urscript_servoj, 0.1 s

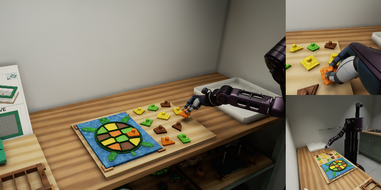R joints -43 8 60 107 27 -37 72, 122 -570 74, 65 -14 -75, -22 -98 0, 5, tips 12 26 104, 13 50 105, 5 37 58, -8 33 52, -18 33 47. Torso joints 768. Base. Camera 685 374 679, -31 -84 -45, -94 33 4
servoj([-0.7531, 0.1461, 1.0545, 1.8663, 0.4686, -0.6387, 1.2650])
rq_move(239)
set_thumb([0.012, 0.026, 0.104])
set_index([0.013, 0.050, 0.105])
set_middle([0.005, 0.037, 0.058])
set_ring([-0.008, 0.033, 0.052])
set_little([-0.018, 0.033, 0.047])
set_torso([0.768])
set_base([0.000, 0.000, 0.0000])

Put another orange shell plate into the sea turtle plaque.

servoj([-0.6188, 0.1506, 1.0547, 1.9657, 0.3261, -0.8231, 1.3216])
rq_move(255)
set_thumb([0.013, 0.031, 0.103])
set_index([0.014, 0.044, 0.104])
set_middle([0.005, 0.037, 0.057])
set_ring([-0.008, 0.034, 0.051])
set_little([-0.018, 0.034, 0.046])
set_base([0.000, 0.000, 0.0001])
